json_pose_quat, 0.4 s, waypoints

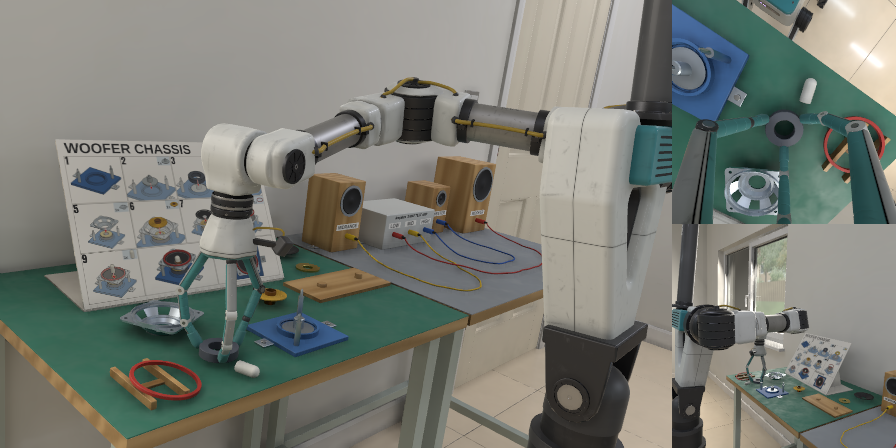R 456 257 20, 0 0 -100, -1 100 0, 53, tips 0 -32 199, 28 17 199, -29 17 199. Base. Camera -217 824 435, 63 -74 -23, -74 -66 12
{"arm": {"position": [0.456, 0.257, 0.020], "rotation": [0.001, 0.003, -1.000, 0.000], "gripper": 0.053, "thumb": [0.000, -0.032, 0.199], "index": [0.028, 0.017, 0.199], "middle": [-0.029, 0.017, 0.199]}, "base": [0.000, 0.000, 0.000]}

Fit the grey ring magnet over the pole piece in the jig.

{"arm": {"position": [0.470, 0.203, 0.064], "rotation": [0.001, 0.037, -0.999, 0.000], "gripper": 0.038, "thumb": [0.000, -0.017, 0.195], "index": [0.006, 0.003, 0.193], "middle": [-0.008, 0.005, 0.193]}}
